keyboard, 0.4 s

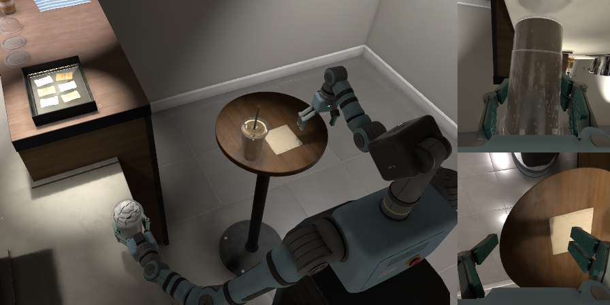R 372 1081 1090, -10 99 -5, -96 -11 -26, 120. L -287 1192 725, -51 17 84, -84 8 -53, 79. Camera 1305, 3 75 66, 100 -4 0

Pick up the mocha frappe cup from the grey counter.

R> a7 r8 s4 k7 e12 j8 L> d62 r55 w9 e14 x4
